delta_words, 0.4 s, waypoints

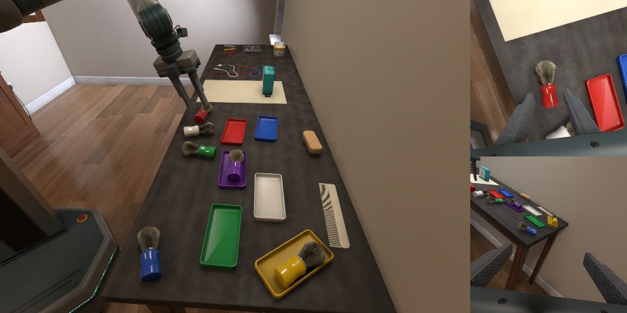R -455 245 -4, 88 31 36, 44 -23 -87, 128. L -136 365 725, 28 95 16, 94 -23 -27, 51. Camera 439, 0 65 76, 100 1 0

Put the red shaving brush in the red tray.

R right 0 tipaway 0 L right 11 down 50 near 4 tipaway 0
